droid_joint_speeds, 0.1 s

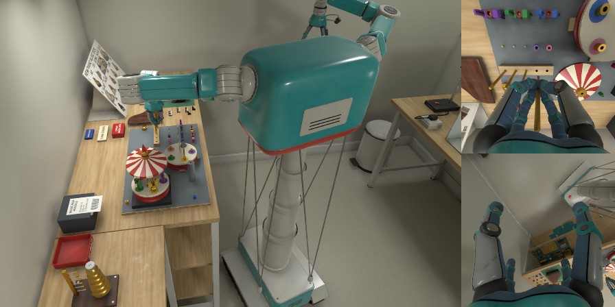R joints 69 75 -50 101 -83 102 131, 447 -371 381, 0 0 -100, 0 100 0, 126, tips 0 -73 123, 72 0 123, 0 72 123, -72 0 123. L joints 51 71 -70 89 -97 69 -121, 453 437 128, 0 0 -100, -87 -50 0, 1, tips 0 7 123, 7 0 124, 0 -7 123, -7 0 124. Torso joints 631. Base. Camera -811 673 1010, 68 -33 -65, -42 -91 2

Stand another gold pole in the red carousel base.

[0.01, -0.01, 0.00, 0.00, 0.00, 0.00, 0.01, 0.00, 0.000, 0.000, 0.000, 0.000, 0.000, 0.000, 0.000, 0.000, 0.000, 0.000, 0.000, 0.000, -0.08, 0.16, -0.03, 0.92, -0.28, 0.02, 0.81, 1.00, 0.000, 0.000, 0.000, 0.000, 0.000, 0.000, 0.000, 0.000, 0.000, 0.000, 0.000, 0.000, 0.000, 0.000, 0.000, 0.00]
